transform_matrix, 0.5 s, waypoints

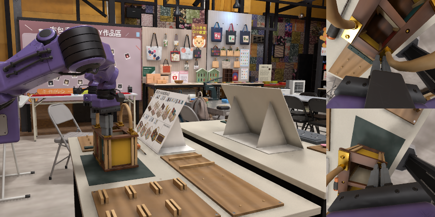R 409 -130 144, 0 0 -100, -89 -46 0, 8. L 419 69 145, -1 0 -100, -89 -46 1, 8. Base. Camera 143 -1082 363, 46 88 -14, 89 -46 0
right matrix: 0.457 -0.889 -0.001 0.409 -0.889 -0.457 0.001 -0.130 -0.001 0.000 -1.000 0.144; gripper: 0.008
left matrix: 0.460 -0.888 -0.008 0.419 -0.888 -0.460 -0.005 0.069 0.001 0.009 -1.000 0.145; gripper: 0.008
base: 0.000 0.000 0.000

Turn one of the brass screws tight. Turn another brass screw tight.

right matrix: -0.686 -0.728 -0.001 0.410 -0.728 0.686 0.002 -0.129 -0.001 0.002 -1.000 0.144; gripper: 0.005
left matrix: -0.686 -0.728 -0.005 0.419 -0.728 0.686 -0.006 0.070 0.008 0.000 -1.000 0.145; gripper: 0.005
